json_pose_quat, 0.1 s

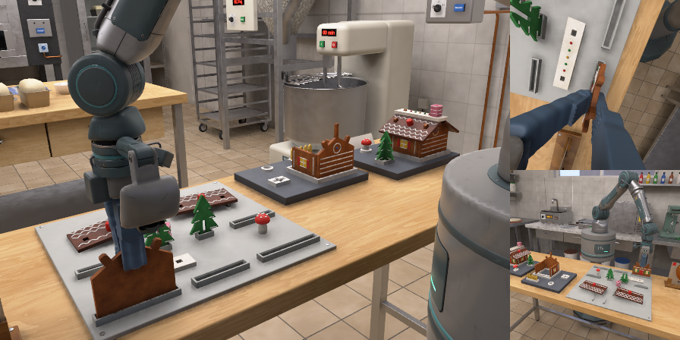R 569 169 913, 0 -1 -100, -83 55 0, 7. Base. Camera 186 632 1236, 36 -87 -33, -93 -37 -3
{"arm": {"position": [0.569, 0.169, 0.913], "rotation": [0.003, 0.473, -0.881, 0.002], "gripper": 0.007}, "base": [0.000, 0.000, 0.000]}

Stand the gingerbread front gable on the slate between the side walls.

{"arm": {"position": [0.569, 0.165, 0.934], "gripper": 0.005}}
